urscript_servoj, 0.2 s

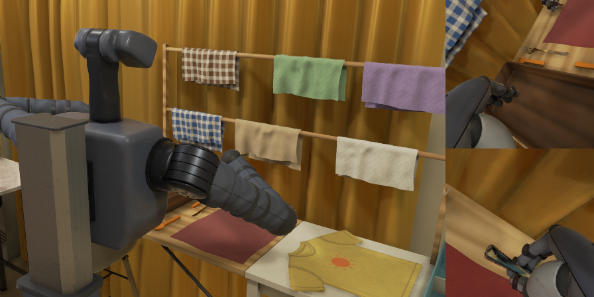R joints 52 26 -57 95 23 -88 62, 611 -121 56, 1 0 -100, 98 -19 1, 0, tips 15 44 123, 23 51 125, 6 51 124, -10 42 56, -22 41 51. L joints 118 77 -120 119 96 -48 -3, 473 282 172, 0 0 -100, -75 66 0, 96, tips 15 12 123, 21 -106 124, 4 -106 125, -13 -107 122, -28 -104 102. Torso joints 661. Base. Camera -715 -689 680, 86 43 -28, 46 -89 4
servoj([0.9020, 0.4476, -0.9885, 1.6611, 0.3929, -1.5351, 1.0829]) # right
rq_move(255) # right
set_thumb([0.015, 0.044, 0.123]) # right
set_index([0.023, 0.051, 0.125]) # right
set_middle([0.006, 0.051, 0.124]) # right
set_ring([-0.010, 0.042, 0.056]) # right
set_little([-0.022, 0.041, 0.051]) # right
servoj([2.0520, 1.3496, -2.0912, 2.0684, 1.6675, -0.8325, -0.0488]) # left
rq_move(0) # left
set_thumb([0.015, 0.012, 0.123]) # left
set_index([0.021, -0.106, 0.124]) # left
set_middle([0.004, -0.106, 0.125]) # left
set_ring([-0.013, -0.107, 0.122]) # left
set_little([-0.028, -0.104, 0.102]) # left
set_torso([0.661])
set_base([0.000, 0.000, 0.0000])

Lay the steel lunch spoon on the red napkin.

servoj([0.8822, 0.4875, -1.0068, 1.7662, 0.4059, -1.5781, 1.1166]) # right
set_thumb([0.017, 0.057, 0.118]) # right
set_index([0.021, 0.043, 0.122]) # right
set_middle([0.006, 0.045, 0.121]) # right
set_ring([-0.010, 0.043, 0.056]) # right
set_little([-0.021, 0.041, 0.051]) # right
servoj([2.0520, 1.3497, -2.0912, 2.0687, 1.6666, -0.8325, -0.0483]) # left
set_base([0.000, 0.000, -0.0006])
